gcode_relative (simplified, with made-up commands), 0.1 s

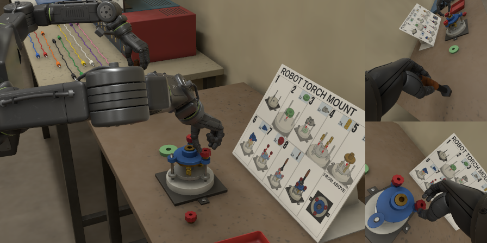R 554 -101 135, -1 0 -100, 94 34 -1, 27, tips 13 22 103, 20 61 105, 5 62 104, -8 34 54, -18 33 49. L 463 360 190, 0 0 -100, -76 65 0, 15, tips 13 -24 104, 18 -53 106, 4 -50 105, -10 -45 102, -23 -46 92. Base. Camera 260 -1041 715, 22 86 -46, 97 -25 -2

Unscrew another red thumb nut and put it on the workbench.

T1 G91 G1 X-0.2 Y0.4 Z-1.8 A0.1 B-0.1 C-10.9 S37.0
T1 M100 (little) -0.9 0.0 0.5
T2 G91 G1 X0.0 Y0.0 Z0.0 A0.0 B0.0 C0.0 S0.0
